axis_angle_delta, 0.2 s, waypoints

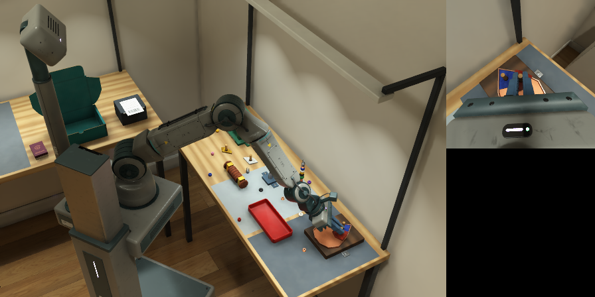R 266 -696 70, 20 -70 -69, -96 -28 0, 8. Base. Camera -909 -839 1417, 67 34 -66, 45 -89 0

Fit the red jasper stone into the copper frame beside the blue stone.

position: 0.0 0.3 -0.4; gripper: 0.0
base: 0.0 0.0 0.0
